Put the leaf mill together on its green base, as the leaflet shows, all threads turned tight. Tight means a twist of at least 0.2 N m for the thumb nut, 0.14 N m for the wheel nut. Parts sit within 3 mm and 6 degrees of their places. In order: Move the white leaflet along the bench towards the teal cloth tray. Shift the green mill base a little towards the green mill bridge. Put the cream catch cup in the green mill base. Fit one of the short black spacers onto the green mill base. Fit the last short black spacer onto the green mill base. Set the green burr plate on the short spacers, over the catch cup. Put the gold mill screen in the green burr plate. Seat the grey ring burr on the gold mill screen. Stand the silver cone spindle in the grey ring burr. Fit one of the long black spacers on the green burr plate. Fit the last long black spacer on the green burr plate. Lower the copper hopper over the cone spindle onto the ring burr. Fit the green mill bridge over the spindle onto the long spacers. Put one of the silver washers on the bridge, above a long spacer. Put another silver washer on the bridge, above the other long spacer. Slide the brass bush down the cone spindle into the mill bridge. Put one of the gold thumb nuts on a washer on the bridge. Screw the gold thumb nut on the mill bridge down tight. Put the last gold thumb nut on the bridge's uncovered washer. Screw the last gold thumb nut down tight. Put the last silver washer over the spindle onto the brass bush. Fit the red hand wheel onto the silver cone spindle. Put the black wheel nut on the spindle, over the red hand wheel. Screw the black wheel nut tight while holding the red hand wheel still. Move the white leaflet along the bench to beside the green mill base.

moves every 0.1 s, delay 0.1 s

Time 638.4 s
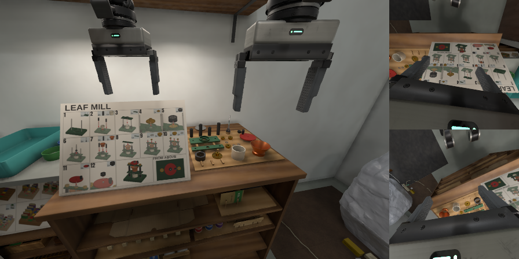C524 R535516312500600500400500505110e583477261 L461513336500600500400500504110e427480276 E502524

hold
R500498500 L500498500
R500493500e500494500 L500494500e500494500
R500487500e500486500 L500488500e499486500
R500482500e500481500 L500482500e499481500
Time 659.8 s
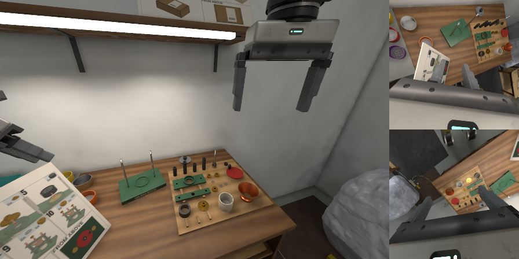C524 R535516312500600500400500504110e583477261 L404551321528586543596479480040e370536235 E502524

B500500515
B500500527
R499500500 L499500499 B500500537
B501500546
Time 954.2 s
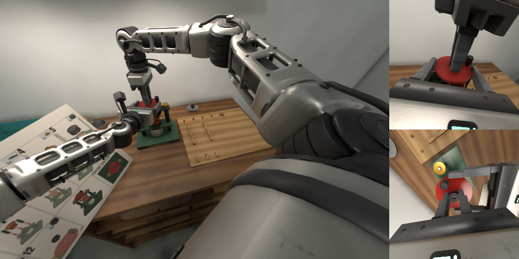C544 R452575369501600500500500400022e519517342 L452575370510516598600500490081e417549253 E456544

hold
hold
R499501501500500501510 L500505500499500501500
R499501501500496501506 L500506500
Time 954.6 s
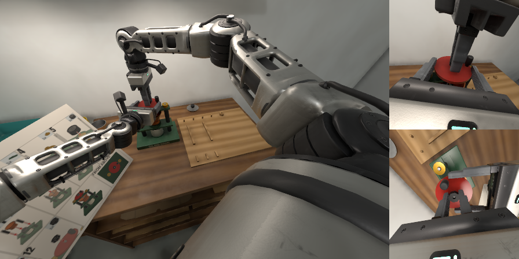C544 R452575369500600500500500400022e519517342 L452575370510516598600500490081e417549253 E456544

R500501501499478500500 L500507500499500502500
R501501500499459500500 L499508500498501502500
R500501501500450500500e500500500 L499509500498501502500
R500501501500449500500 L499510500498500503500
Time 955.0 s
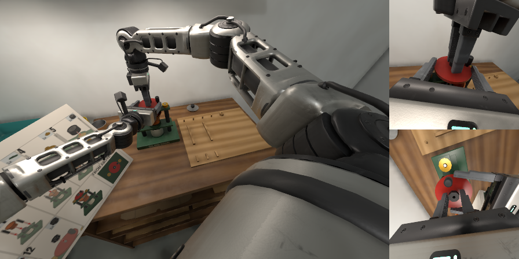C544 R452575369500600500532500405028e519518342 L453575370510516598599502490081e417549253 E456544

R499500501500449500500 L499511500498500503500
R500501501500449500500 L498512500498500503500
R500501501500448500500 L497513500
R500501501500448500500 L497514500498500502500
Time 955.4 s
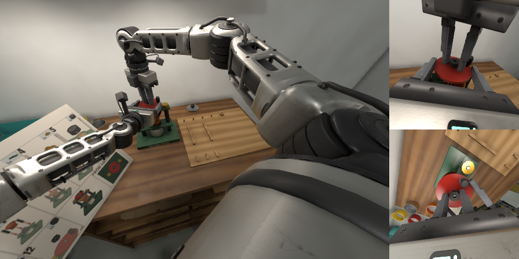C544 R452575369500600500589500455028e519519343 L453575370510515598599505489081e417549253 E456544

R500502502500449500500
R499502502500449500500
R499501502500448500500
R499501501500448500500
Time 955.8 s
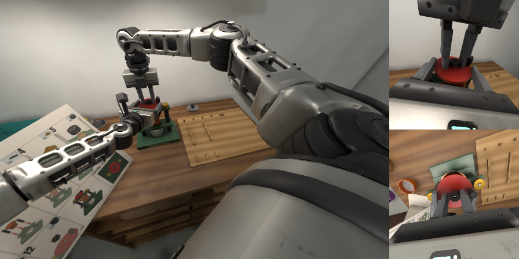C544 R452575369500600500595500531028e519520343 L453575370510514599599507489081e417550253 E456544

R499501501500449500500
R499501502500449500500e499499500
R500501502500448500500
R500501501500448500500
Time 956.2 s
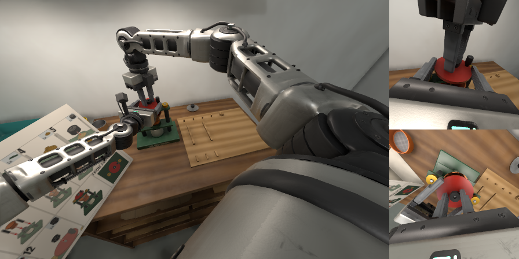C544 R452575369500600500545500589028e519521343 L453575370510514599599507489081e417550253 E456544

R500502501500449499500
R499502502500449499500
R498501502499448500500
R499501501499448500500
